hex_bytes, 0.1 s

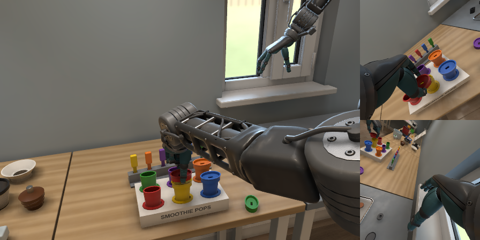R 386 275 1121, 0 100 0, -100 0 0, 96, tips 15 -12 123, 21 106 124, 4 106 125, -13 107 122. L -12 428 620, 0 100 0, 19 0 -98, 21, tips 15 -22 124, 15 -69 125, 7 -46 63, -10 -43 56. Base. Camera 568, -1 40 92, 100 4 0

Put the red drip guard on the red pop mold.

8008008008008008000008008008008008008008008008008008008006FB7E981B7E77FB7BEF09800800800800800800800800800800800800800800800
